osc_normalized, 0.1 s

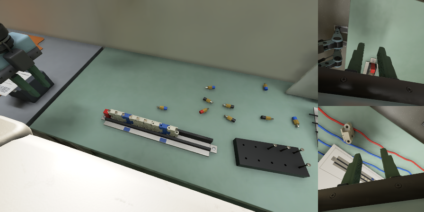R 325 -741 91, 1 1 -100, -69 73 0, 36. L 340 409 156, 0 0 -100, 100 -1 0, 26. Base. Head 17 54. Camera 190 22 432, 56 17 -81, 30 -95 0

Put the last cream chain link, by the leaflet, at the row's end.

[-0.007, -0.109, -0.009, 0.007, -0.004, -0.039, 0.34, 0.000, 0.000, 0.000, 0.000, 0.000, 0.000, 0.52, 0.000, 0.000, 0.000, 0.000, 0.000]
